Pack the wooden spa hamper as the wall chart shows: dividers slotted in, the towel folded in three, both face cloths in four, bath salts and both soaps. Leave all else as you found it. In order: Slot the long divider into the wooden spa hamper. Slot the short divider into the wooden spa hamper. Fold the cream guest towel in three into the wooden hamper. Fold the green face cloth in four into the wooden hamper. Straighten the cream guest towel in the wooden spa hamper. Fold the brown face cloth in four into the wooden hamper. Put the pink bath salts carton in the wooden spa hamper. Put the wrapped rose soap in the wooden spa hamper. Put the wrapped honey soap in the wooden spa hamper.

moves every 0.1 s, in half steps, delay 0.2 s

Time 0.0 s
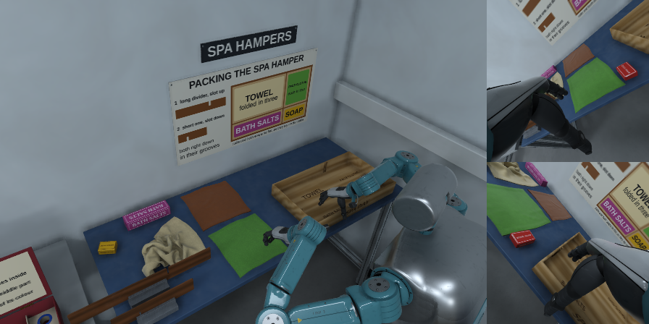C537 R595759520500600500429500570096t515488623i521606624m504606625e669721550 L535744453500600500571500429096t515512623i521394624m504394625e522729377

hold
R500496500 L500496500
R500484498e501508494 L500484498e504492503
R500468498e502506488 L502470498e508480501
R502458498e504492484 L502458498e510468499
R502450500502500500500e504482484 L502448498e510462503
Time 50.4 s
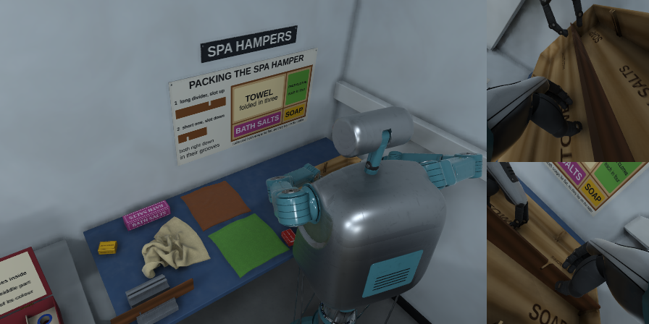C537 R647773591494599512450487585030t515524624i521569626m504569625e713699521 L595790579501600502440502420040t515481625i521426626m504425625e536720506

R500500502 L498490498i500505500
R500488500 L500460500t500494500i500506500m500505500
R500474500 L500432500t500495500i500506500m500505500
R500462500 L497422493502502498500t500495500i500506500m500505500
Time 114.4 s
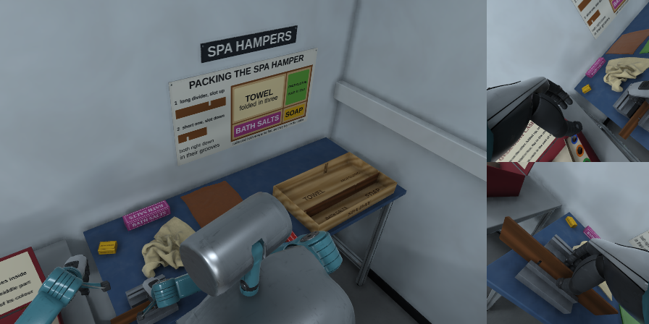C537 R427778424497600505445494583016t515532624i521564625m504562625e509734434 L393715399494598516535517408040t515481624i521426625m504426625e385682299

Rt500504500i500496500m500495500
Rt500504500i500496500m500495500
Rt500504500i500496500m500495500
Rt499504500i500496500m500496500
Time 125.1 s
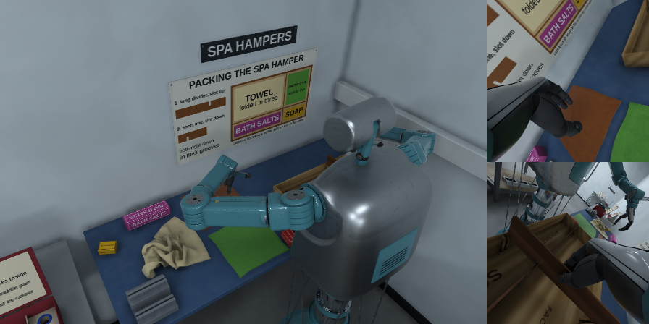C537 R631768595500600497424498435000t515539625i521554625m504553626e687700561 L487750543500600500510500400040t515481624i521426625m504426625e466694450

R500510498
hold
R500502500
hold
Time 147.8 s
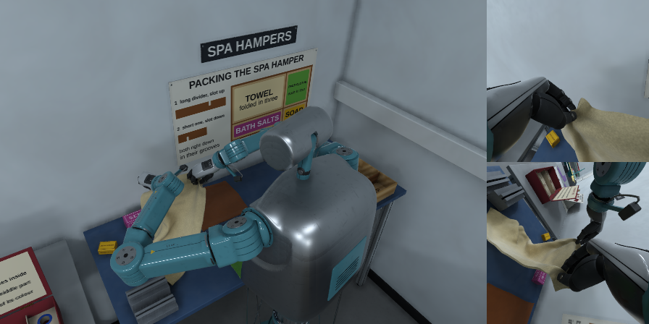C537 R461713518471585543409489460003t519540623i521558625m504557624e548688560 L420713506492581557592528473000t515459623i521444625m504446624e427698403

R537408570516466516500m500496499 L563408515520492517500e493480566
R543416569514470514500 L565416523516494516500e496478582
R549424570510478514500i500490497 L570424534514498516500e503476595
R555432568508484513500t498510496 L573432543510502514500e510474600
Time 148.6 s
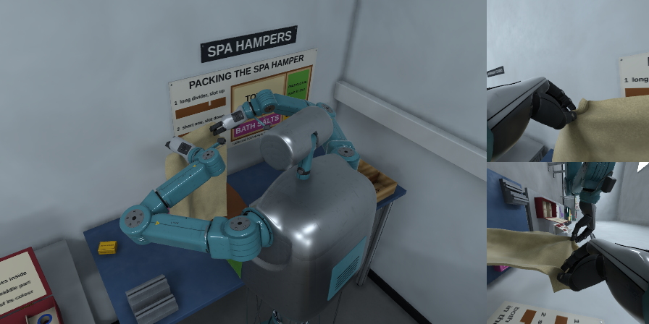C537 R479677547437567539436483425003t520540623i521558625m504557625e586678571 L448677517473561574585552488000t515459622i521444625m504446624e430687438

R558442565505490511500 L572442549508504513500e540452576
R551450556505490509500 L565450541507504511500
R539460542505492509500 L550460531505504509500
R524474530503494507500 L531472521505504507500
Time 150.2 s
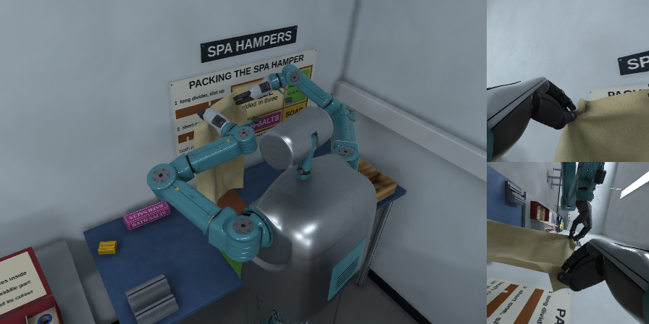C537 R496659565425556535447480418002t520540623i521558625m504557625e600678570 L470659531469551581576564489000t516459622i521444625m504446624e442675459

hold
hold
hold
hold
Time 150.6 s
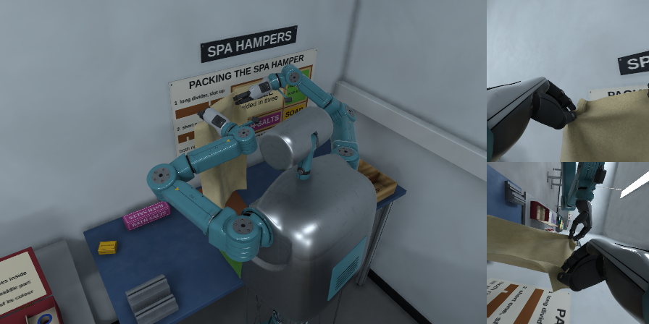C537 R496659565425556535447480418002t520540623i521558625m504557625e600678570 L470659531469551581576564489000t516459622i521444625m504446624e442675459

hold
hold
hold
hold
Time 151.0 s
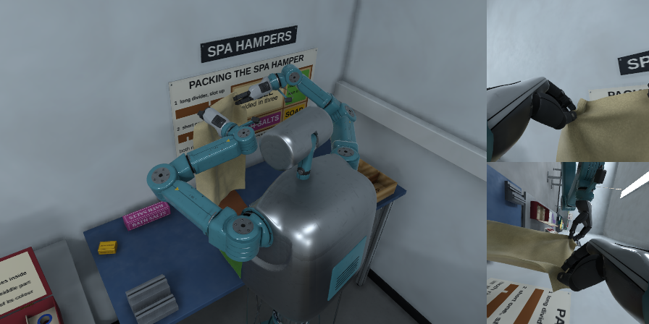C537 R496659565425556535447480418002t520540623i521558625m504557625e600678570 L470659531469551581576564489000t516459622i521444625m504446624e442675459

hold
hold
hold
hold
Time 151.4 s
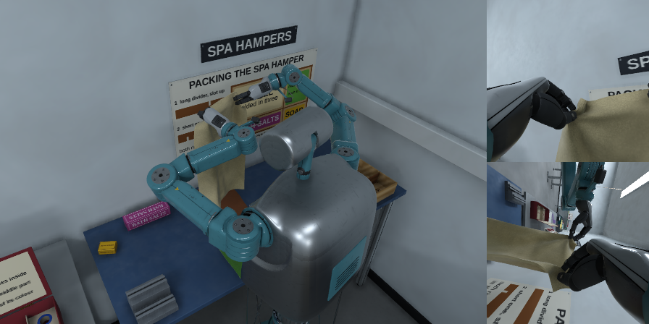C537 R496659566425556535447480418002t520540623i521558625m504557625e600678570 L470659531469551581576564489000t516459622i521444625m504446624e442675459

hold
hold
hold
hold
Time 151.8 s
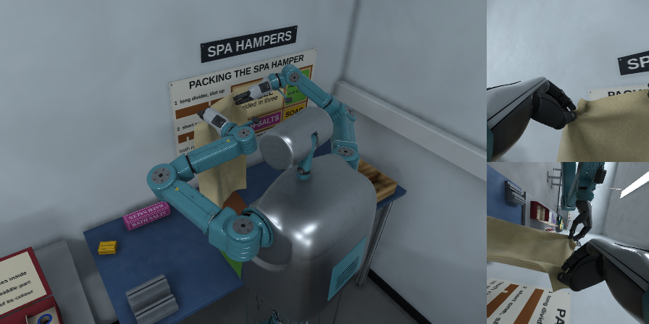C537 R496659566425556535447480418002t520540623i521558625m504557625e600678570 L470659531469551581576564489000t516459622i521444625m504446624e442675459

hold
B497495496
B492485490
L506498501 B487474482
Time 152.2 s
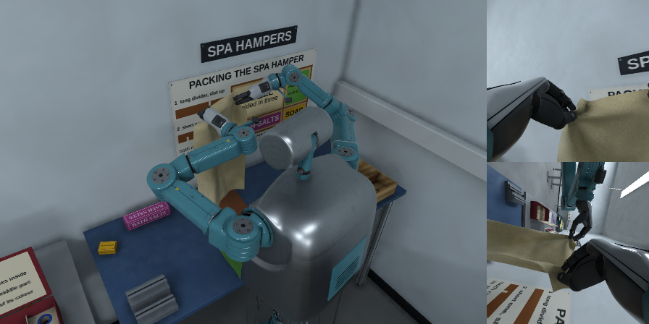C537 R496659566425556535446480418002t520540623i521558625m504557625e601678570 L470659531469551581576564489000t516459622i521444625m504446624e443675460

B481465476
B476458470
B473452466
B471448463
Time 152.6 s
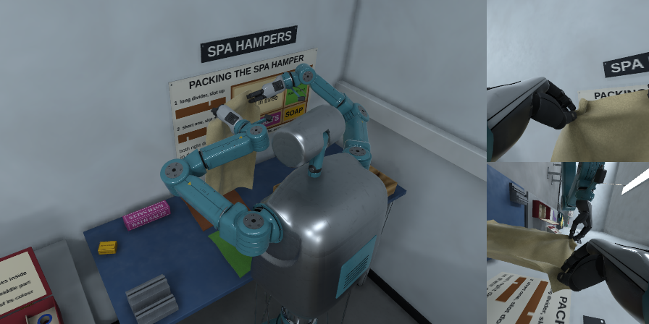C537 R517660573427556540442480421003t519540623i521558625m504557625e626678570 L489659540474551582575564484000t516459622i521444625m504446624e460675471

R504500501 B469445461
L502500500 B468444460
B469446462
B472450464
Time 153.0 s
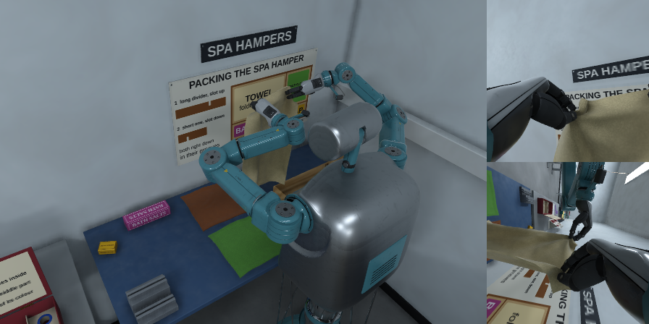C537 R559660582433556548433480429003t519540623i521558625m504557625e667678567 L527659553484551585573564476000t516459622i521444625m504446624e491675489

B475455468
B479461472
Rt498511496 B483469478
B488479485
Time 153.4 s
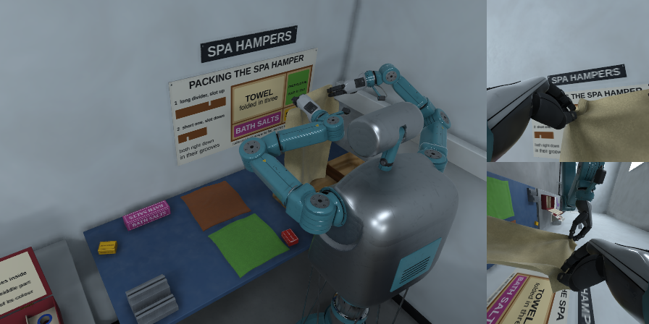C537 R598659586438556555426480436003t519540623i521558625m504557625e702678560 L563659561493551586570564468000t516459622i521444625m504446624e519675500

L494500499500500500500 B494489492
hold
hold
hold
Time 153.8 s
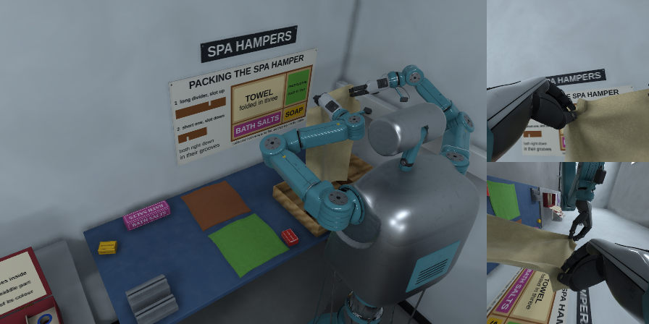C537 R613659587440556557423480439003t519539623i521558625m504557625e712678557 L577659563496551586568564466000t516459622i521444625m504446624e527675503

hold
hold
hold
hold
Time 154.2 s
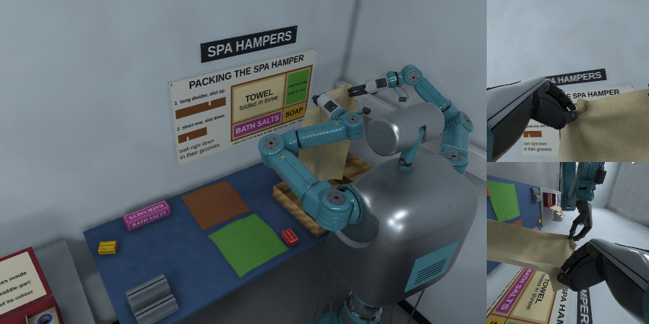C537 R612659587440556557423480439003t519539623i521558625m504557625e712678558 L576659563496551586569564465000t516459622i521444625m504446624e527675503

hold
hold
hold
hold
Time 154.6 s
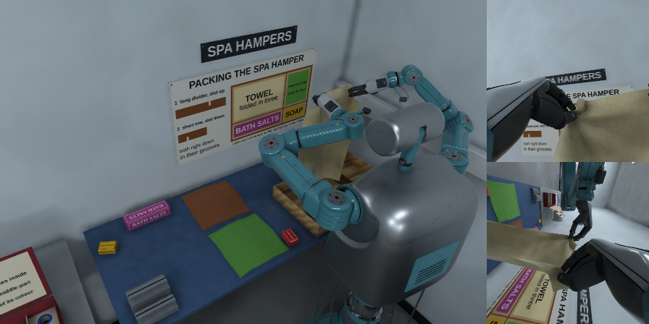C537 R612659587440556557423480439003t519539623i521558625m504557625e712678558 L576659563496551586569564465000t516459622i521444625m504446624e527675503

hold
hold
hold
hold
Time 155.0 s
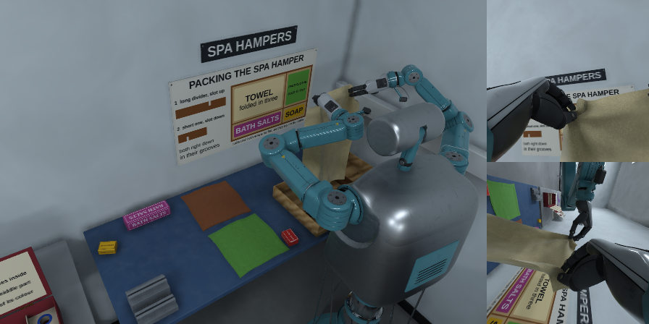C537 R612659587440556557423480439003t519539623i521558625m504557625e712678558 L576659563496551586569564465000t516459622i521444625m504446624e527675503

hold
hold
hold
hold
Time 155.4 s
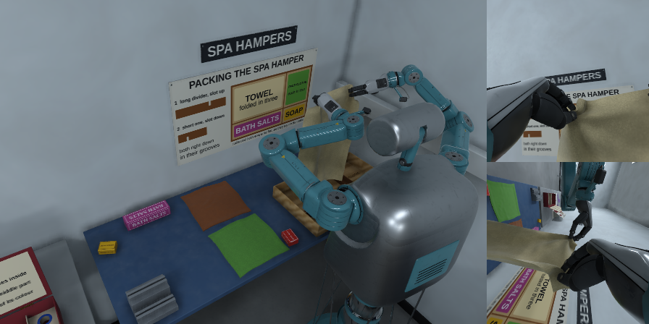C537 R612659587440556557423480439003t519539623i521558625m504557625e712678558 L576659563496551586569564465000t516459622i521444625m504446624e527675503

hold
hold
hold
hold
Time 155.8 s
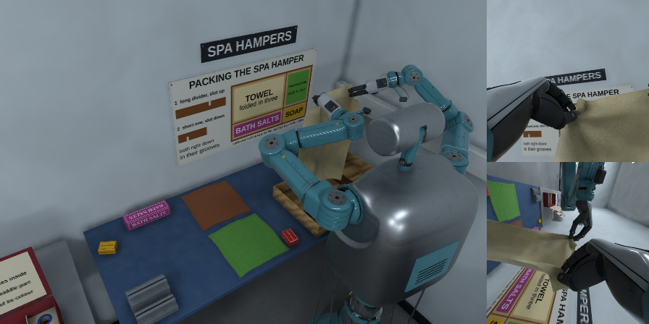C537 R612659587440556557423480439003t519539623i521558625m504557625e712678558 L576659563496551586569564465000t516459622i521444625m504446624e527675503

hold
hold
hold
hold
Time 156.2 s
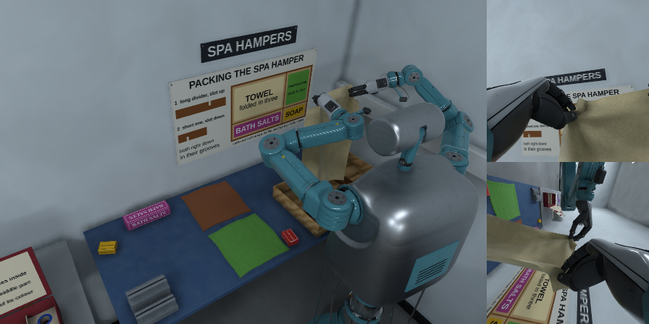C537 R612659587440556557423480439003t519539623i521558625m504557625e712678558 L576659563496551586569564465000t516459622i521444625m504446624e527675503

hold
hold
hold
hold
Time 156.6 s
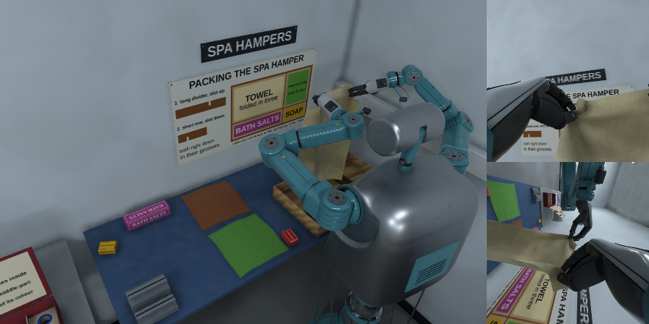C537 R612659587440556557423480439003t519539623i521558625m504557625e712678558 L576659563496551586569564465000t516459622i521444625m504446624e527675503

hold
hold
hold
hold
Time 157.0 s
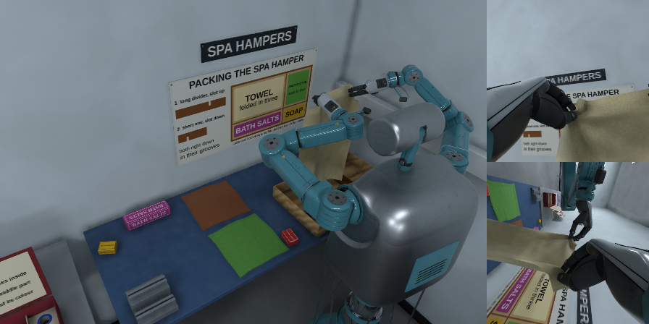C537 R612659587440556557423480439003t519539623i521558625m504557625e712678558 L576659563496551586569564465000t516459622i521444625m504446624e527675503

hold
hold
hold
hold
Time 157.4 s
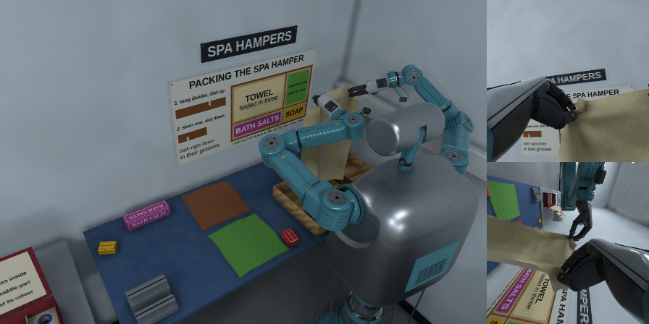C537 R612659587440556557423480439003t519539623i521558625m504557625e712678558 L576659563496551586569564465000t516459622i521444625m504446624e527675503

hold
hold
hold
hold
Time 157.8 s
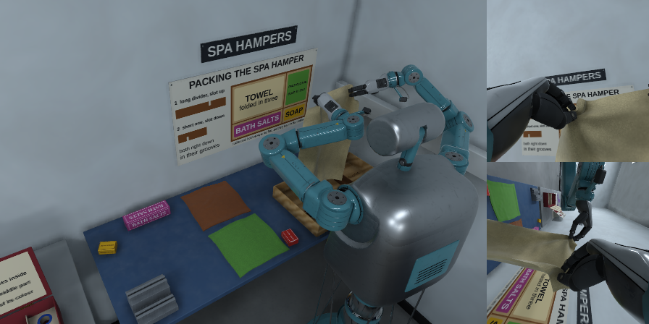C537 R612659587440556557423480439003t519539623i521558625m504557625e712678558 L576659563496551586569564465000t516459622i521444625m504446624e527675503

hold
hold
hold
hold
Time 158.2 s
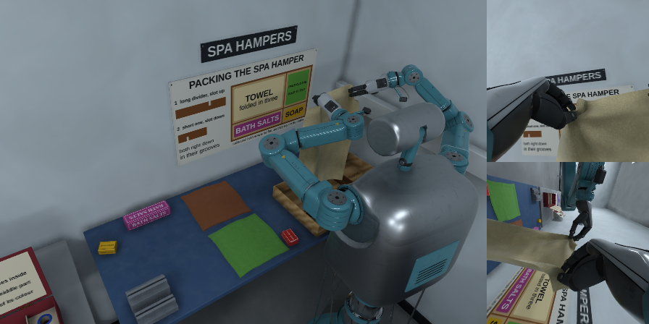C537 R612659587440556557423480439003t519539623i521558625m504557625e712678558 L576659563496551586569564465000t516459622i521444625m504446624e527675503

hold
hold
hold
hold
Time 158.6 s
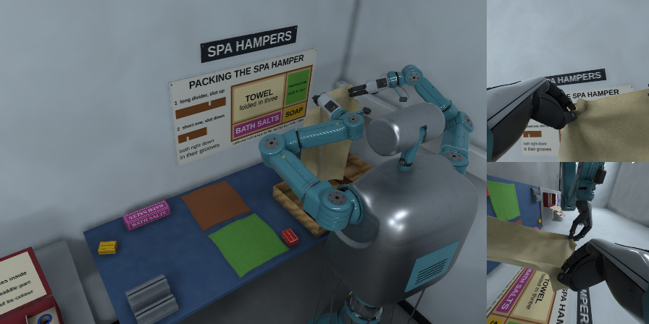C537 R612659587440556557423480439003t519539623i521558625m504557625e712678558 L576659563496551586569564465000t516459622i521444625m504446624e527675503

hold
hold
hold
hold
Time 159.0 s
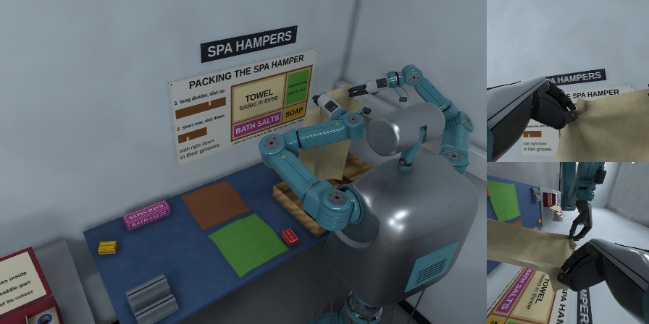C537 R612659587440556557423480439003t519539623i521558625m504557625e712678558 L576659563496551586569564465000t516459622i521444625m504446624e527675503

hold
hold
hold
hold
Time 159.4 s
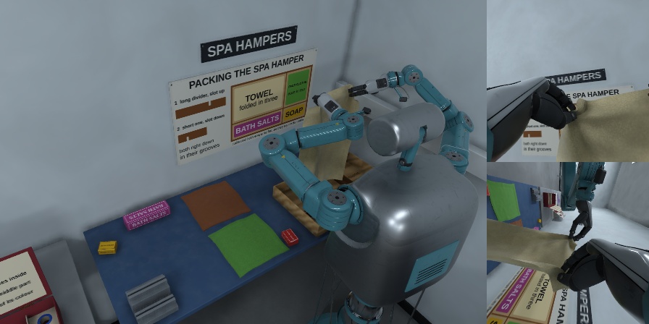C537 R612659587440556557423480439003t519539623i521558625m504557625e712678558 L576659563496551586569564465000t516459622i521444625m504446624e527675503

hold
hold
hold
hold
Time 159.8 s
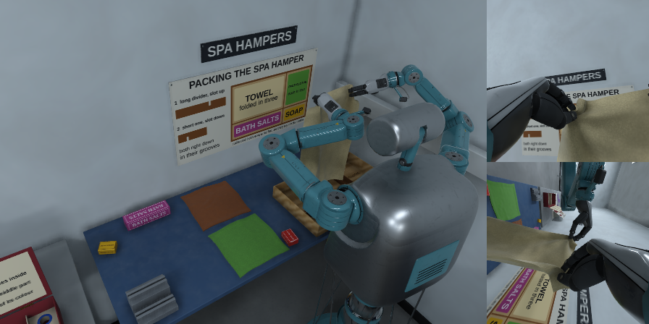C537 R612659587440556557423480439003t519539623i521558625m504557625e712678558 L576659563496551586569564465000t516459622i521444625m504446624e527675503

hold
hold
hold
hold
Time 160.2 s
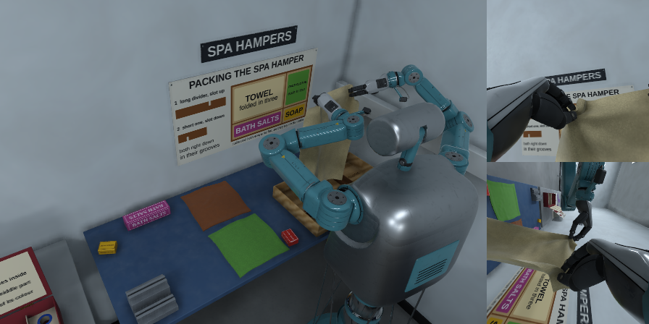C537 R612659587440556557423480439003t519539623i521558625m504557625e712678558 L576659563496551586569564465000t516459622i521444625m504446624e527675503

hold
hold
hold
hold
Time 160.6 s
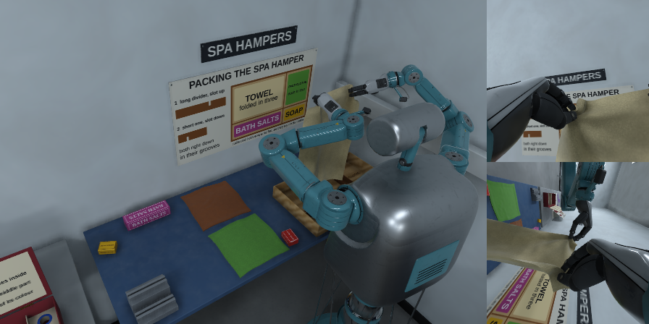C537 R612659587440556557423480439003t519539623i521558625m504557625e712678558 L576659563496551586569564465000t516459622i521444625m504446624e527675503

hold
hold
hold
hold
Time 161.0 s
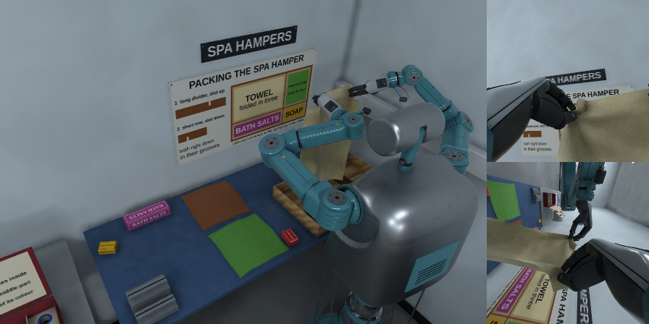C537 R612659587440556557423480439003t519539623i521558625m504557625e712678558 L576659563496551586569564465000t516459622i521444625m504446624e527675503

R502510498 L502512498e493488495
R503522496498500498500 L505526495e489474490
R507538493497500495500 L507546491e491464489
R509550491495500495500 L508562489498502500500e492460487
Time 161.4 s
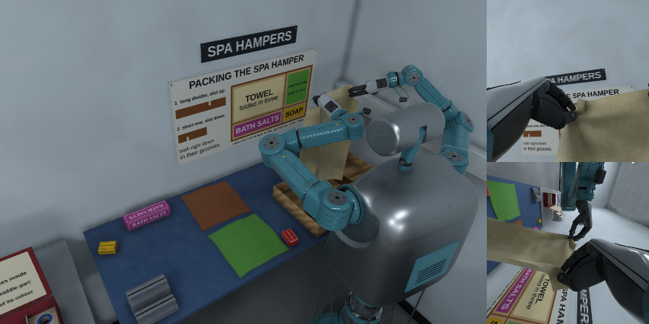C537 R613661587440556557423480439003t519539623i521558625m504557625e713679557 L577661563496550586569564466000t516459622i521444625m504446624e526672502

R510556489495500495500 L508570487e498452488
R510554487495500495500 L510566485e509440491
R514544484495500495500 L513552480e525434495
R517530480497500495500 L515534478496500499500e535430495
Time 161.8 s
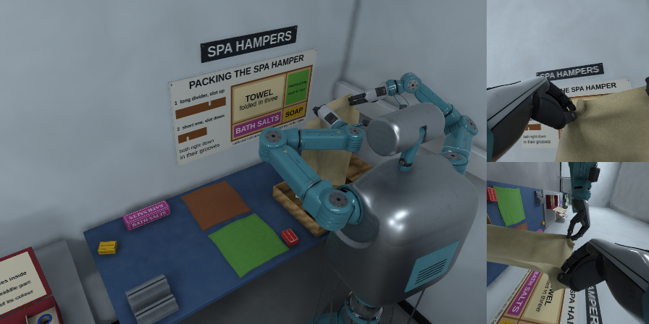C537 R614671585442560555422481440003t519539623i521558625m504557625e718682554 L578674560497551586568564465000t516459622i521444625m504446624e526662500

R517516476497500495500 L518520474e541428494
R518512474 L518512472e544434492
R515512478498500498500 L516512476e539454495
R508514489496500497500 L510514489e527472498
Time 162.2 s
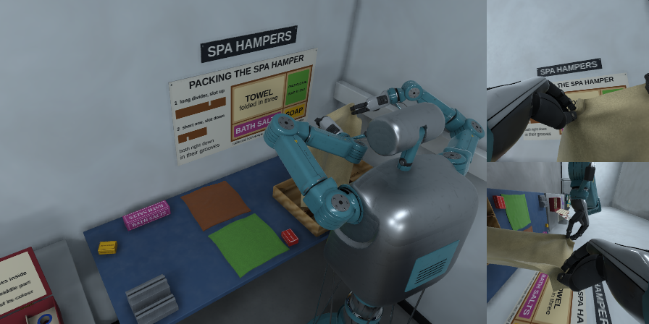C537 R618677580444564554422481441003t519539623i521558625m504557625e723683550 L582681555497551586568564464000t516459622i521444625m504446624e534647499

R487522520497500495500 L487522520496500499500e501492496
R462532553495500495500 L462532553494502499500e473510492
R442542579493500493500 L442544579494504499500e446544494
R437552588493500491500 L435554588494506499500e432582498
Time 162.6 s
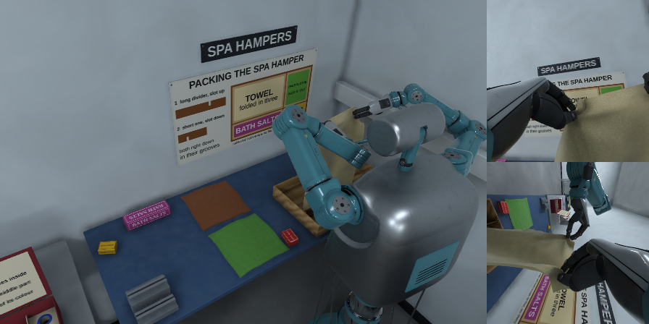C537 R619681579446565553421482441003t519539623i521558625m504557625e722683550 L582684555497552585568563463000t516459622i521444625m504446624e537644498

R447564577491500491500 L443566577492506497500
R459574561491500491500 L455574560492508497500e456574498
R469580546491502489500 L467578546492510497500e464574499
R472582539491502489500 L470584538490508497500e476564499
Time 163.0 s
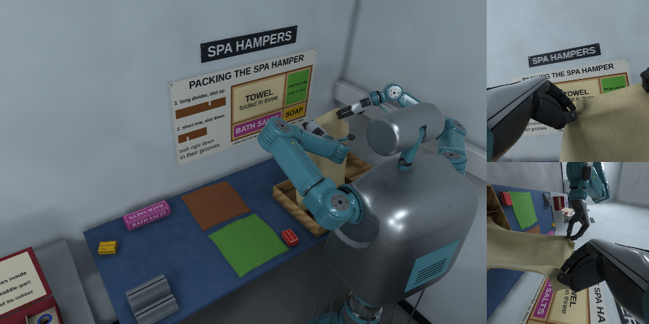C537 R606694598450573547421483442003t519539623i521558625m504557625e704689561 L570697573501557582568560457000t516459622i521444625m504446624e524660498

R475584535491500489500 L473586535488506496500e482564499
R482582528491500489500 L480584527488504496500e482568497
R492570513493502491500 L490574513488502496500e494556501
R505558495493502493500 L503560494490502497500e500536502
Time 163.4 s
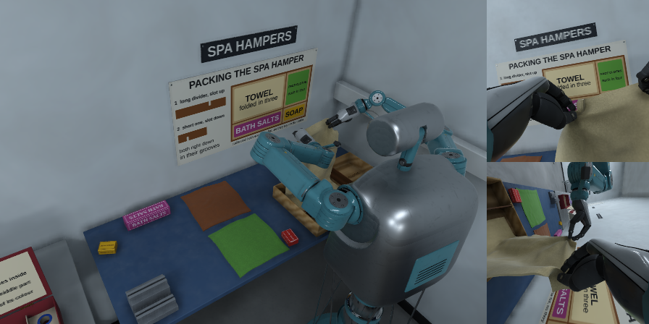C537 R600712606456579542419485443003t519539623i521558625m504556625e695694563 L564715581507563577567554449000t516459623i521444625m504446624e519674498

R520540471 L520542471494500497500e505522505
R533530452498500498500 L533530452494496497500e511520510
R538532449498500498500 L538532449492492497500e518524515
R535542452496500497500 L535542452489488494500e524532517
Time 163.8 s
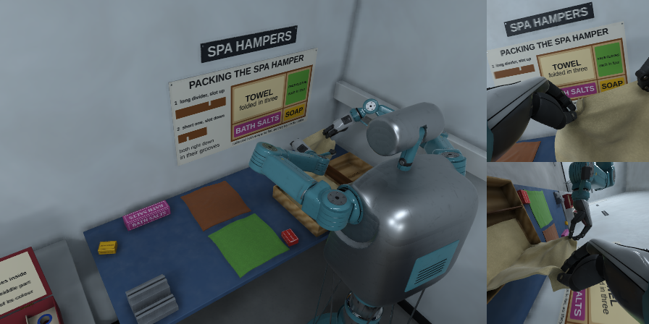C537 R602723602460583539418486444003t519539623i521557625m504556625e700698561 L566727578509567573568550446000t516459623i521444625m504446624e520680499

R528552458497500495500 L532552460487484494500t501489496e528546518
R526560461495498495500 L529560464487484492500e527570510
R525564463495498495500 L527562465485482492500e522590499
R525564465495500495500 L525562465485482492500
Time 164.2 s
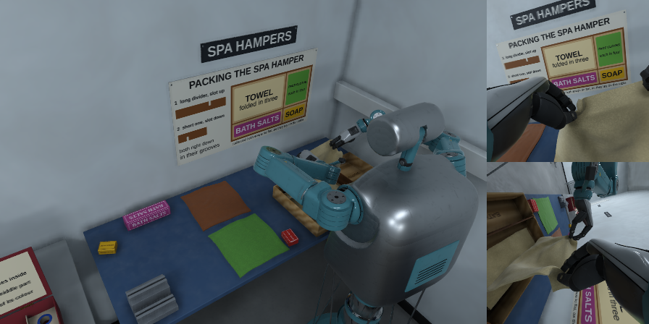C537 R609733592462585537418487445003t519539623i521557625m504556625e709700556 L573737568505573568575542449000t516459623i521444625m504446624e526691502

R525564463497500495500 L525564465485482494500i499510496
R525562463497500495500 L527562465485484492500
R525562465495500495500 L525562465485484492500
R520560471495500495500 L520560471487482492500
